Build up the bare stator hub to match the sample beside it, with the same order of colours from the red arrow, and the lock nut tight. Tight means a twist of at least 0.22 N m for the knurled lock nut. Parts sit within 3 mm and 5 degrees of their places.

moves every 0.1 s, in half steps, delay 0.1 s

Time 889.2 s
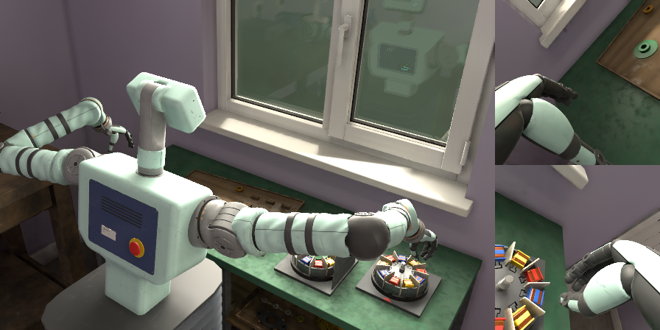C530 R622716514507600505593492535010t513528604i520551606m506551605e559649445 L395705636500600500442500419081t513510603i518411604m503410605e326679572

R500456498
hold
hold
R500498498
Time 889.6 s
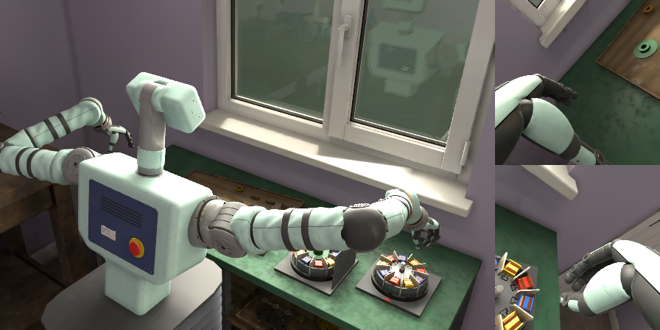C530 R622711514507600504593492535010t513528604i520551606m506551605e558646444 L395705636500600500442500419081t513510603i518411604m503410605e326679572

B500500501
B499503510
B496509527
B494515543
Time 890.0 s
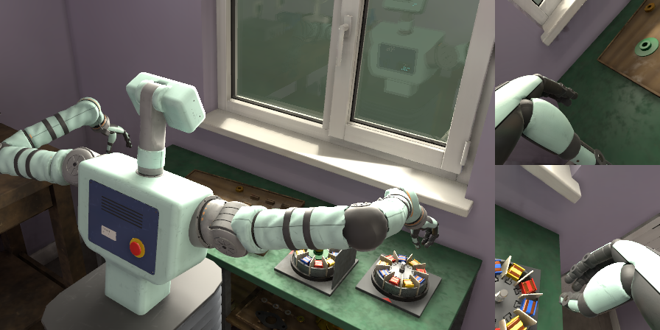C530 R620712522506600505592492539010t513528604i520551606m506551605e558646450 L389705635499600500445499416081t513510603i518411604m503410605e321679568

B493519554
B492520559
B492519557
B493516547
